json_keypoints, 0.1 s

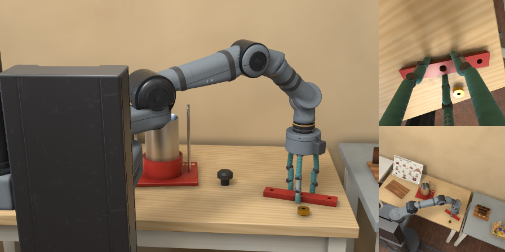R 429 -515 18, 0 0 -100, 25 -97 0, 59. Base. Camera -1083 -338 723, 95 10 -31, 10 -100 -1
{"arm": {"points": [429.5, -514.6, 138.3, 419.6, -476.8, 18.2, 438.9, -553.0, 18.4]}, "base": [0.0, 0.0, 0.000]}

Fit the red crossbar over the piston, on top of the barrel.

{"arm": {"points": [429.3, -514.6, 138.4, 421.0, -482.8, 18.3, 437.2, -547.2, 18.5]}, "base": [0.0, -0.2, 0.000]}
